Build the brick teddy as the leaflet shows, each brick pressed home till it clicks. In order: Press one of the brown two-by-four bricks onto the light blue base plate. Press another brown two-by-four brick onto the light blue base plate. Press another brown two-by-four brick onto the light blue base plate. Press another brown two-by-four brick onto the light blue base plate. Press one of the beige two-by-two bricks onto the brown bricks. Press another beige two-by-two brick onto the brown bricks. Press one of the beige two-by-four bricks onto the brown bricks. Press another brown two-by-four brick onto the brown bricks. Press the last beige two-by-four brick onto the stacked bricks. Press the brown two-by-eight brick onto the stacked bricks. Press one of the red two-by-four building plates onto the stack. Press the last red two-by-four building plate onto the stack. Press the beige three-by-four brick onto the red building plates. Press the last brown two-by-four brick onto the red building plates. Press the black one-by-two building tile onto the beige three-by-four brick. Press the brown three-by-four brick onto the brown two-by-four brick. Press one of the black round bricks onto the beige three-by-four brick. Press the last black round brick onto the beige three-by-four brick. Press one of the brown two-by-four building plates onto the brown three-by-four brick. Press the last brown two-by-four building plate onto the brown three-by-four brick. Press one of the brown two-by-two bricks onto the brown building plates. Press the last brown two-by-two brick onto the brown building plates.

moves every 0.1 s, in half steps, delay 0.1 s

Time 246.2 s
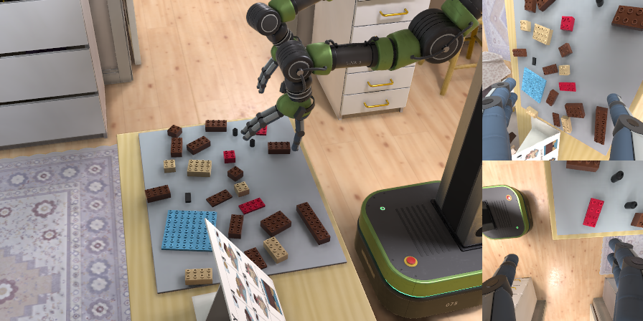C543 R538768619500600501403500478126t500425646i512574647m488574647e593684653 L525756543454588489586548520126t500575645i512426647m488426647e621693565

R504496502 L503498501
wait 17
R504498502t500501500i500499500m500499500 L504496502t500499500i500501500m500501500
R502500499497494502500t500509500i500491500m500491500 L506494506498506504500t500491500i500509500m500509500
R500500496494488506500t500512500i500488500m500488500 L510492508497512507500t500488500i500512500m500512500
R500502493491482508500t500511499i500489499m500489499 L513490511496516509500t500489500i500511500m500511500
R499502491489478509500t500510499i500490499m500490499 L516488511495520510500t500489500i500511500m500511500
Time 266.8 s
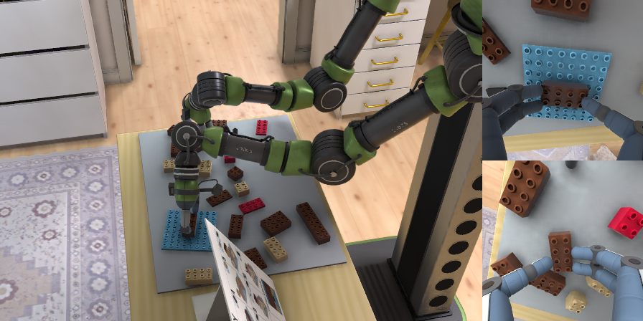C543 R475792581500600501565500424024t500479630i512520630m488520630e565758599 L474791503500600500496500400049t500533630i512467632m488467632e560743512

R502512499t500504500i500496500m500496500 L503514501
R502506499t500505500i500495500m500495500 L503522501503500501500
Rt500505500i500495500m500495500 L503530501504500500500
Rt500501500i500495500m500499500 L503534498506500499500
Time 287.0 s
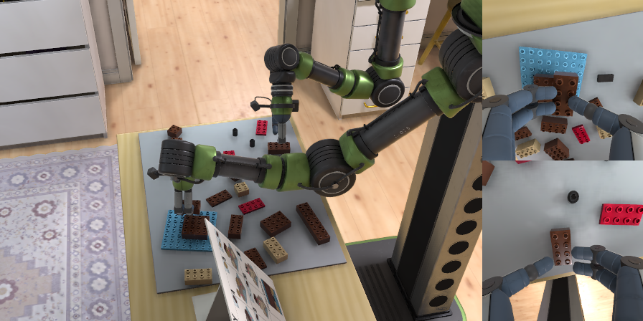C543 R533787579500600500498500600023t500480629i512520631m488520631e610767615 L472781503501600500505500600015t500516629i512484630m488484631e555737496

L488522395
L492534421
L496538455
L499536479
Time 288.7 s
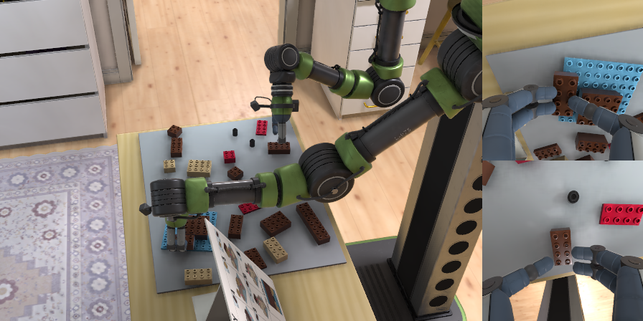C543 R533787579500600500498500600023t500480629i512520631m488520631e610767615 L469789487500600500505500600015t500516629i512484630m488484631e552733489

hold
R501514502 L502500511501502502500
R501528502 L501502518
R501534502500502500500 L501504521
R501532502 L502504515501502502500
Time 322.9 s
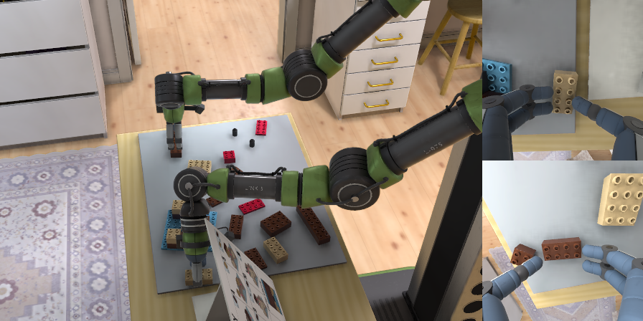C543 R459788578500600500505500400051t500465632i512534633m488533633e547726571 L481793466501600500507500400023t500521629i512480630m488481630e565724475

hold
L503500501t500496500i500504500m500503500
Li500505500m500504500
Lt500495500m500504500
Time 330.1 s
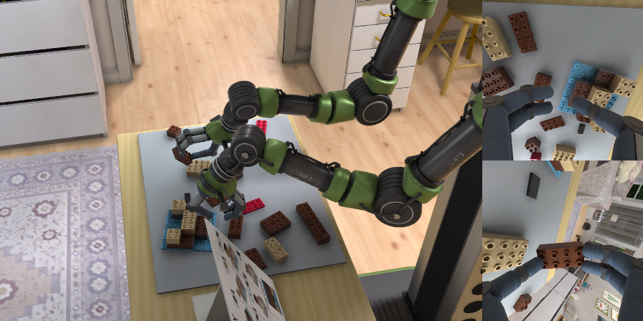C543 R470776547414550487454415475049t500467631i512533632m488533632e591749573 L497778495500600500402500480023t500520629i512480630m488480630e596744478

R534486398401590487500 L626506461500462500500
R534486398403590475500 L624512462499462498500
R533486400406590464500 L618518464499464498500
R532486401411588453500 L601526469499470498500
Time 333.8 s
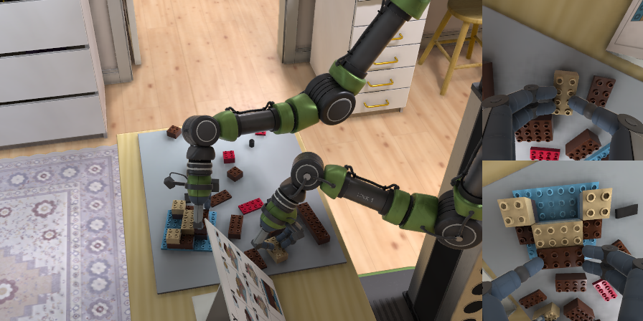C543 R481787503500600500505500600050t500467630i512533632m488533632e561734556 L528794486500600500414500450015t500516630i512484631m488484631e625750471

R503536501506500499500 Lt500488492i500510495m500510495
R503542501509500499500t500514495i500488497m500488497 Li500509495
R503542501512500497500 Lt500489494m500509496
R504542502512500497500 Lt500491495i500507497m500508497
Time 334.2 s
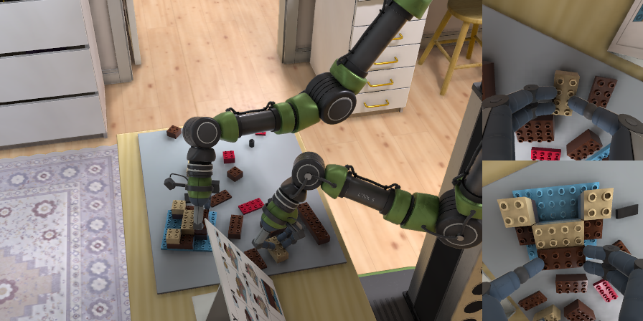C543 R481787502499600502505498600050t500468628i512535631m488535631e560733555 L528794486499600500414500450014t500516629i512484631m488484631e625750471

R502540503502500496500
R504540507489500497500
R502540508480500498500
R502538508476500498500
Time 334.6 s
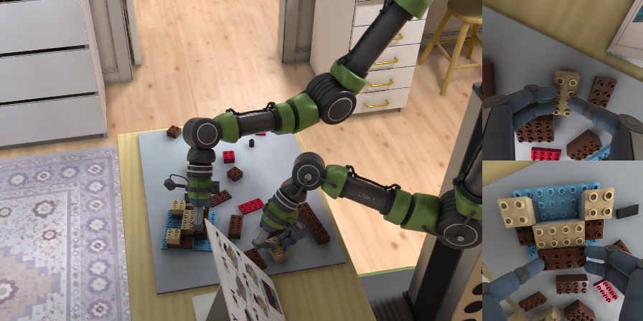C543 R481787502499600499505501600050t500467628i512535630m488535630e561734556 L528794486499600500414500450014t500516629i512484631m488484631e625750471

R503530505485500498500
R503520501498500497500
R503512498510500497500t500513497i500491501m500491502
R503508498515500498500t500510498i500493502m500494502
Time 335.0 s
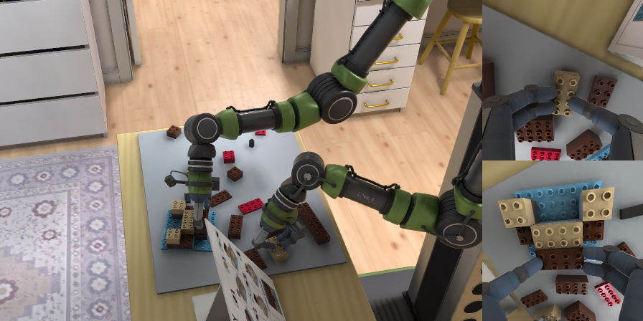C543 R481787503499600495505505600050t500466630i512533630m488533630e562735557 L528794486500600500414500450014t500516629i512484631m488484631e625751471

R503508498t500507499i500496501m500496501
R504508500t500504500i500497501m500497501
R504510500503500498500 Lt500490494i500508496m500509496
Lt500491494i500507496m500508496
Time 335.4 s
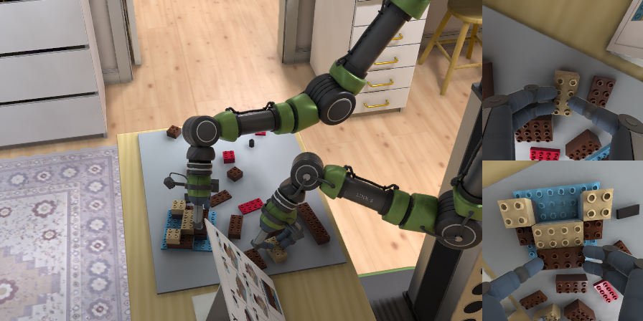C543 R481787503499600499505501600050t500467630i512534632m488534631e561734556 L527794486500600500414500450014t500516629i512484631m488484631e625751471

Lt500491495
R504510502i500495499m500496499
R504506502
R504498502
R504494502
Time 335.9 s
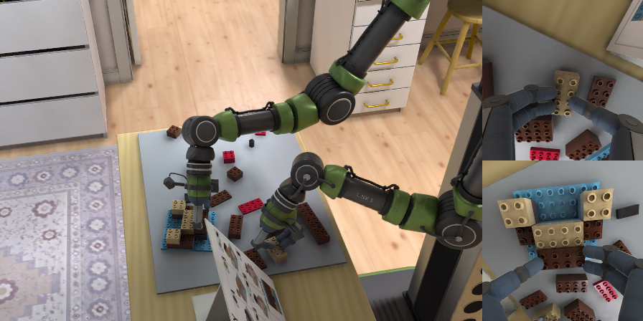C543 R481787503500600500505500600050t500467630i512534632m488534632e561734556 L527794486500600500414500450014t500516629i512485631m488484631e625751471

R504494500
Rt500505499m500495499
Rt500507498i500495498
R502500499
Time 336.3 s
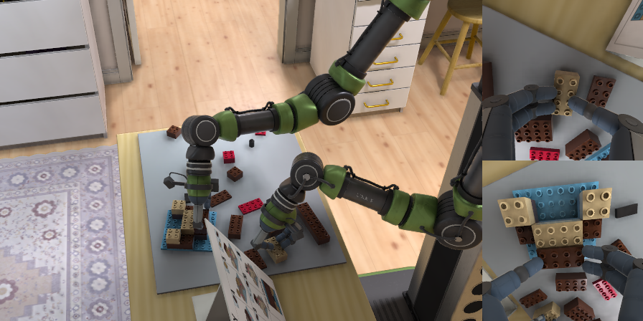C543 R481786503500600500505500600050t500466630i512533632m488533631e561734556 L527794486500600500414500450014t500516629i512485631m488484631e625751471

R502504499t500508497i500494497m500494498
R500508500
R501512502t500509497i500493498m500493498
R501518502
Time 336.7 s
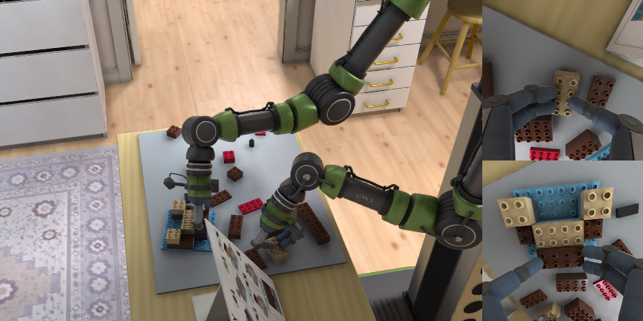C543 R481787502500600500505500600050t500466630i512533631m488533631e561734556 L527794486500600500414500450014t500516629i512485631m488484631e625750471

R503526501503500501500t500510497i500491498m500491498
R503532501504500500500
R503538501506500499500t500512496
R503538501509500499500
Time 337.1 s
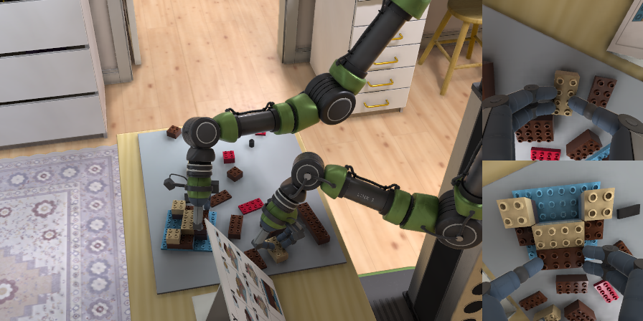C543 R481788502499600501505499600050t500466629i512533631m488533630e560733555 L528794486500600500414500450014t500516629i512485631m488484631e625750471

R503538501512500497500
R502536503508500498500t500513496i500489498m500489498
R503536505495500496500
R502536508483500499500
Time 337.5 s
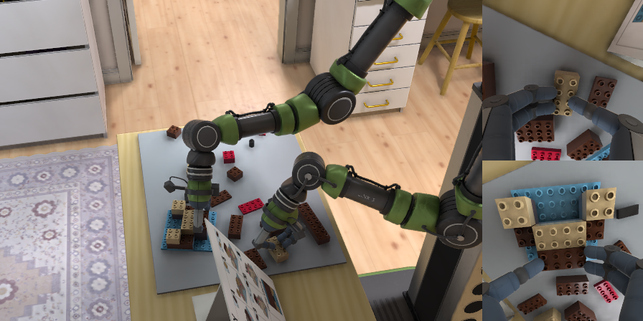C543 R481788502499600505505496600050t500468627i512535630m488535630e560733554 L528794486499600500414500450014t500516629i512485631m488484631e625750471

R503534510474500499500
R502530508478500499500
R502520503489500497500
R503512501502500496500t500516495i500490502m500490501
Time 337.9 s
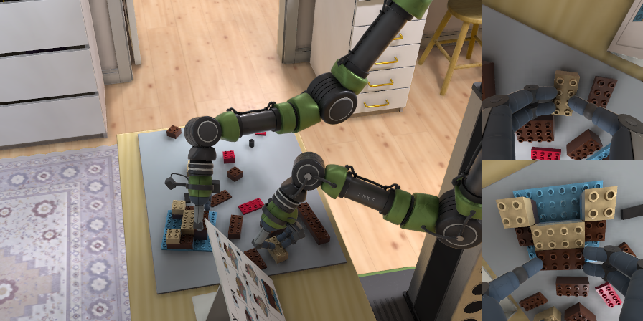C543 R481788503498600493505507600050t500465630i512532627m488532627e562735558 L528794486499600500414500450014t500516629i512485631m488484631e625750471

R503504498511500495500
R502502496512500497500
hold
Ri500489499m500488498
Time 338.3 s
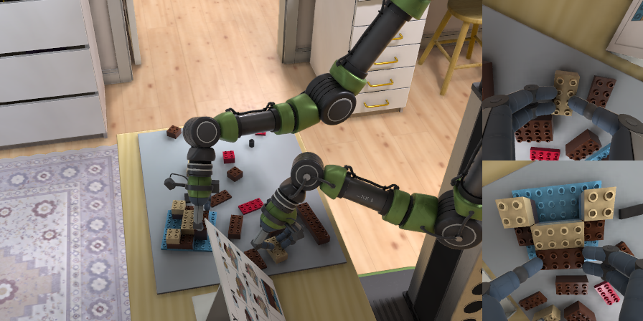C543 R481788502499600500505500600050t500466630i512533630m488533631e561734556 L527794486500600500414500450014t500516629i512485631m488484631e625751471

hold
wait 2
R504508502
R502516503495500499500
R502526503490500499500t500514495i500488497m500488496
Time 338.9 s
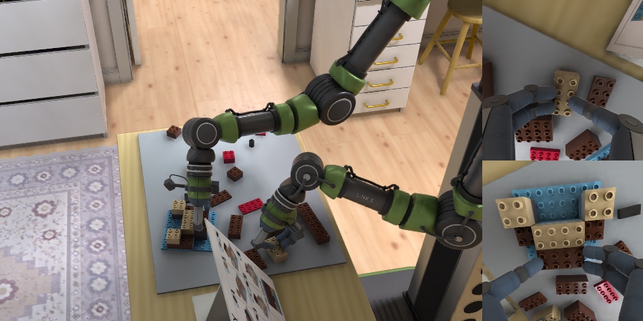C543 R481788502499600500505500600050t500466630i512533630m488533631e561734556 L527794486500600500414500450014t500516629i512485631m488484631e625750471

R502536503487500498500
R502542503485500498500t500515494i500489498m500489498
R502542503482500497500
R503542501481500495500
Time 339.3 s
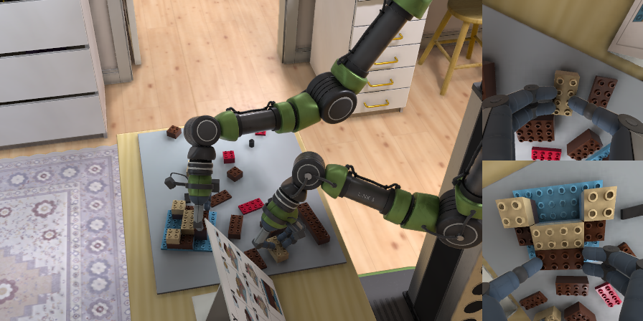C543 R481788503499600493505508600050t500464630i512532626m488532627e562735558 L528793487499600500414500450014t500516629i512485631m488484631e625750471

R503540501484500496500
R502538499491500496500
R503536498502500496500i500491505 L496502498
R502534496510500497500
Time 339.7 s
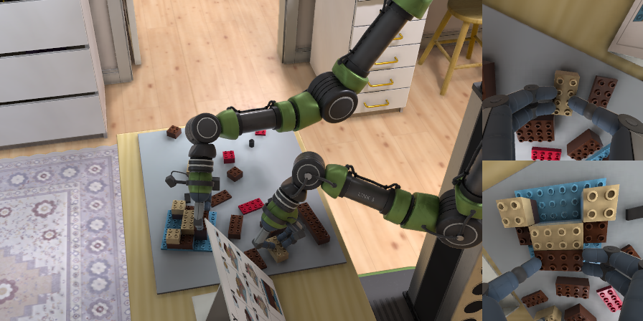C543 R481789503498599488505512599050t500464630i512531624m488531629e562736559 L528794486499600500414500450014t500516629i512485631m488484631e625750471

R502524496513500494500
R502514496513500494500
R503508498514500496500
R503502498512500497500
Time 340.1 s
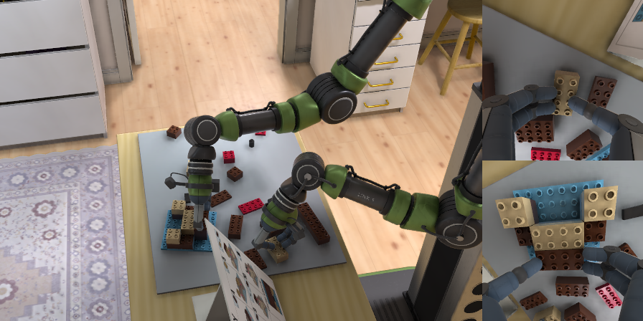C543 R481788503499600496505505600051t500465629i512533627m488533631e562735557 L528794486500600500414500450014t500516629i512485631m488484631e625751471

R503502498511500498500
hold
R503504501t500515495i500489498 Lt500489494i500508496m500509496
Lt500490494m500508496
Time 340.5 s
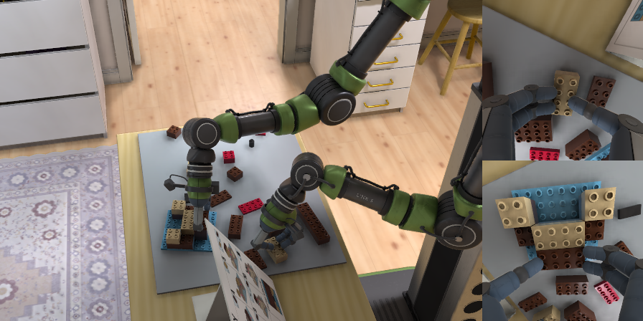C543 R481788502499600500505500600050t500466629i512533630m488533631e561734556 L527794486500600500414500450014t500516629i512485631m488484631e625751471

Lt500491495i500507497m500507497
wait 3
R503510501
R503522501502500499500
R503530501503500498500
R504538502506500499500
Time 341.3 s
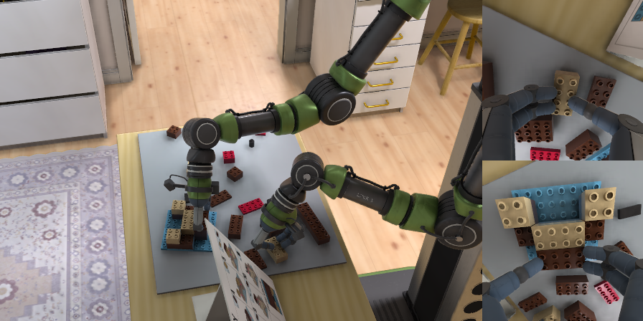C543 R481788502499600501505499600050t500467629i512534630m488534631e561734555 L528794486500600500414500450014t500516629i512484631m488484631e625750471

R504542502508500498500
R504542502512500497500
R502542503507500496500
R503540505495500496500
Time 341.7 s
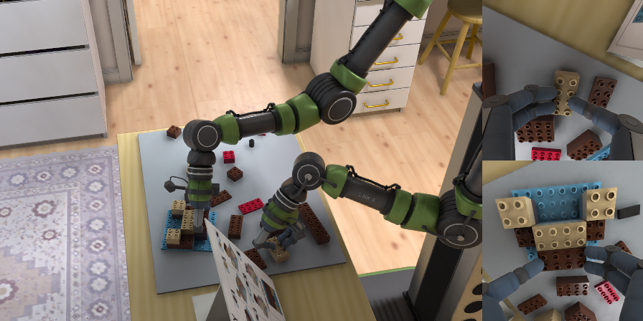C543 R481788502498600504505496600050t500468627i512536629m488536631e560733554 L528794486499600500414500450014t500516629i512484631m488484631e625750471

R503540510485500498500
R503540510476500498500
R502534508480500498500
R503522505491500496500
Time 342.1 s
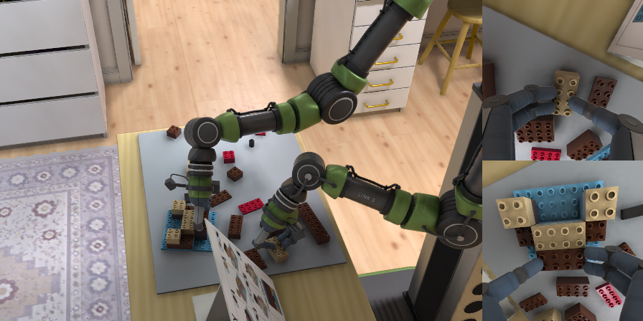C543 R481788503498600494505507600051t500465629i512533626m488533628e562735557 L528794486499600500414500450014t500516629i512484631m488484631e625750471

R503512501504500495500
R503504498513500494500
R503502498514500496500
R503502498 Li500508496m500508496
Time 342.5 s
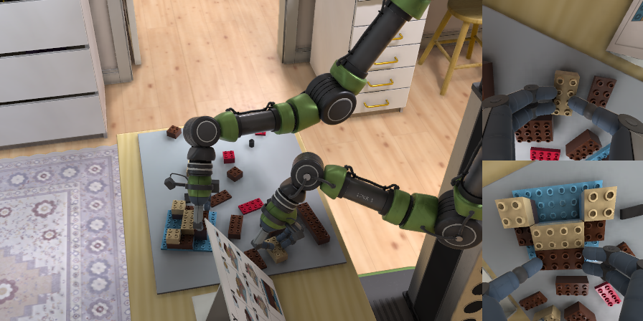C543 R481788502499600498505502600050t500466629i512533629m488533631e561734556 L527794486500600500414500450014t500516629i512484631m488484631e625751471

R503504501 Lt500489494m500509496
Lt500488493i500509495m500510495
Lt500491495i500507497m500508497
hold
Rt500511497i500491499m500491498
R503504501t500504499i500497500m500497499 Li500507496
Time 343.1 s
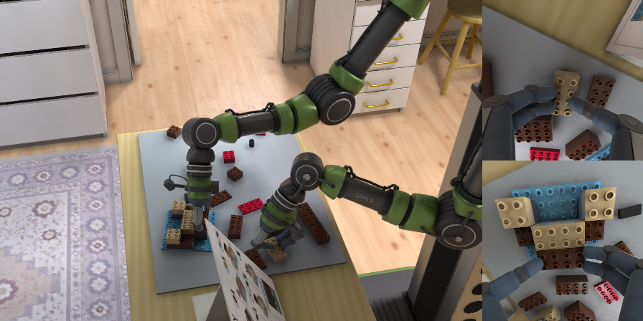C543 R481788502500600500505500600050t500466629i512533630m488533631e561734556 L527794486500600500414500450014t500516629i512485631m488484631e625750471

R503500501t500499501i500501501m500501501
R503498501t500498503i500502503m500503503
R504492502t500497504i500503504m500503504
R504484502
R503476505t500501499i500493498m500494496
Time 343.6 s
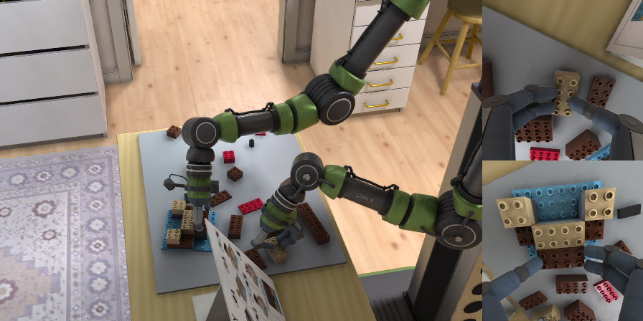C543 R481787502500600500505500600055t500464632i512536633m488536635e561734556 L527794486500600500414500450014t500516629i512485631m488484631e625751471

R504478521504500500500t500501499i500493497 Lt500490494i500508496m500508496
R503486540510500501500t500501500m500495497 Lt500491495i500507496
R504494556513500499500t500504499i500499500m500499501
R504498561515500498500t500510495i500496498m500496498
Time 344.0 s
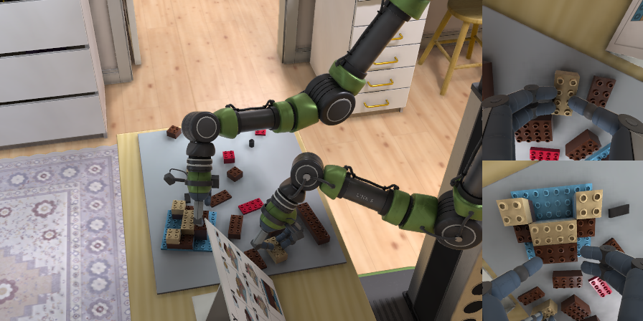C543 R482784506500600503505497600048t500465632i512530631m488530631e562735557 L527794486500600500414500450014t500516629i512485631m488484631e625750471

R504500549513500499500t500501500i500499500m500499499
R504504533t500505497i500496499m500495498
R503506517t500499500i500501501m500501501
R502510508
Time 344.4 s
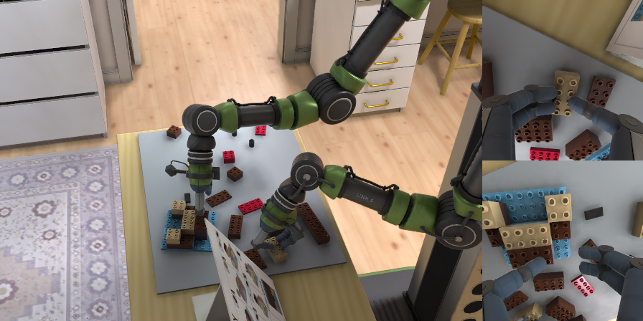C543 R482784514501600509505491599039t500471629i512527630m488527630e563736559 L527794486500600500414500450014t500516629i512485631m488484631e625750471

R503520501
R503528501
R503526501
R503520501502500499500t500497502
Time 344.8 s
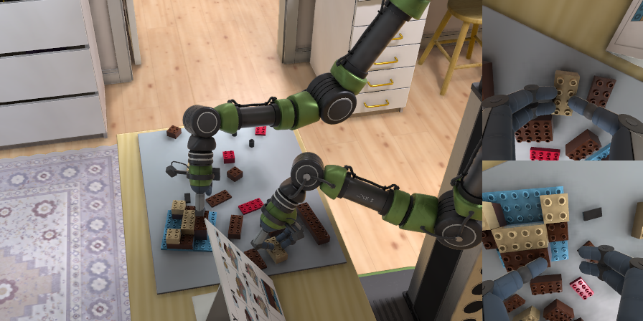C543 R482786514500600509505491599039t500473627i512529631m488529631e563736559 L528794486500600500414500450014t500516629i512485631m488484631e625750471

R502504503t500496504
R503488505t500495505
R503476505t500494505
R504468502t500494504 Lt500489494i500508496m500509496
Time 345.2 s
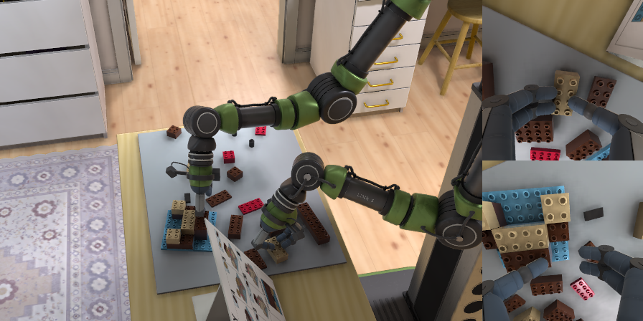C543 R482786515501600509505491599041t500471629i512529631m488529631e562736559 L527794486500600500414500450014t500516629i512485631m488484631e625751471

Rt500498501 Lt500488493i500509495m500510495
R503482498t500501499 Lt500488492i500510495
Rt500502498
Rt500502498 Lt500491495i500507497m500508497
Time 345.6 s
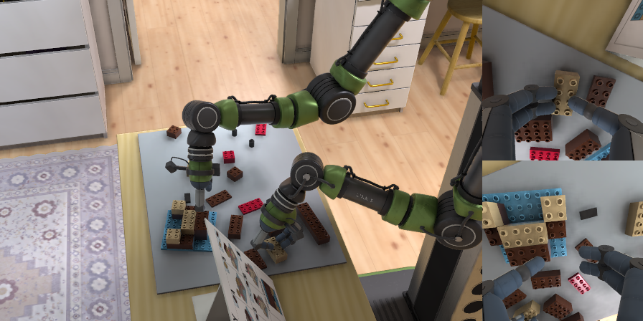C543 R482782515501599510505490599043t500468631i512529631m488529631e562736559 L527794486500600500414500450014t500516629i512485631m488484631e625751471

R501498502
Lt500490494i500508496m500508496
Lt500489493m500509495
R504500502500502500500t500504500i500496500m500496500 L503498501t500490494m500508496
R510498517500510500500t500505500i500495500m500495500 L503480501i500507496
R519498540498520501500t500505500i500495500m500495500 L498458501t500491495
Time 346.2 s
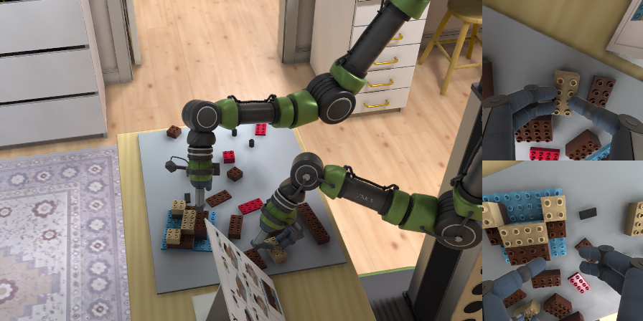C543 R482782515501599510505490599038t500472629i512527631m488527631e563736559 L527794486500600500414500450014t500516629i512485631m488484631e625750471

R535498573499536503500t500505500i500495500m500495500 L479430508500506500500
R547498600498552504500t500501500i500499500m500499500 L454414516500514500500
R555498621498562504500t500504499i500497499m500497499 L421416527500524500500
R558498631497568502500t500503500i500497500m500497500 L392428535500532500500
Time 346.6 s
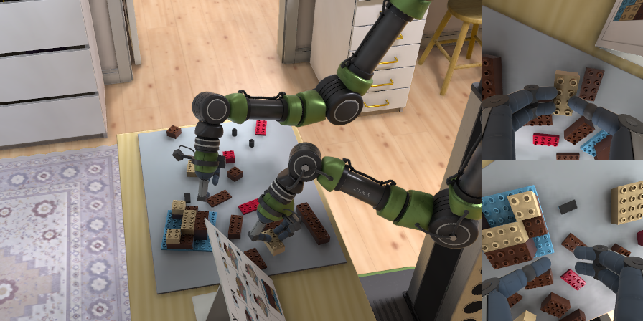C543 R487782527501600509527491596029t500476629i512522631m488523631e574743567 L523783487500600500411500453014t500516629i512485631m488484631e617750473

R560500634498568504500t500504498i500497499m500497499 L375442541500536500500
R562500633498570504500t500501500i500499500m500499500 L369450542500538500500
R562502633498570504500 L366456541501540502500t500490494
R563500635499570503500t500499501 L364462542501540502500t500489493i500508495m500509495
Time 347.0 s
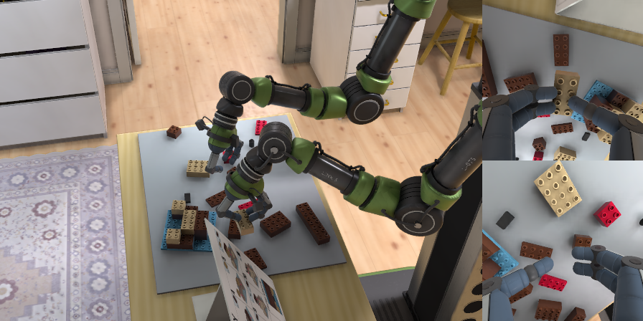C543 R497782549502600506562494578023t500480628i512520630m488520630e591749575 L502773494501600500404501473014t500516629i512485631m488484631e596743479

R563502635499570503500 L364472542499540503500t500488492i500509495m500510495
R562504633499570503500 L370486541499538503500
R562506633498570504500 L400518532501530502500
R563508630498570504500 L437546519501520502500
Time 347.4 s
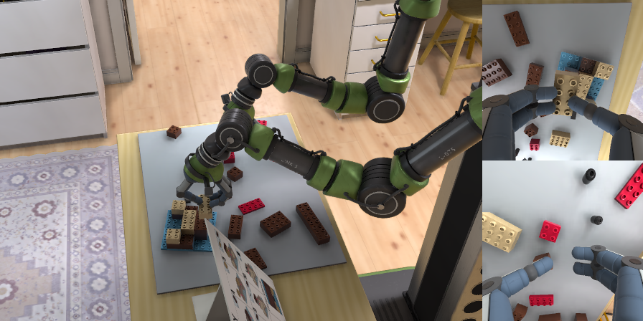C543 R507782572502600503588497547024t500479629i512520630m488520630e606751578 L480769501501600500400501495014t500516629i512485630m488484631e577733483

R563510630498568504500 L473558509
R562512626499566503500 L492552502
R554518612499558503500 L500532500
R545526594501550502500 Lt500491495i500507497m500508496
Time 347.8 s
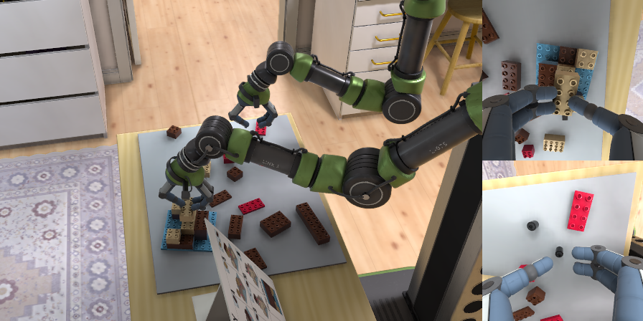C543 R517784593501600500600499510024t500479629i512520630m488520630e616750576 L474778503501600500400501501014t500516629i512485630m488484631e575731483

R528532562500532500500 L502506499501500502500
R514534531
R506526510
R503514501503502501500
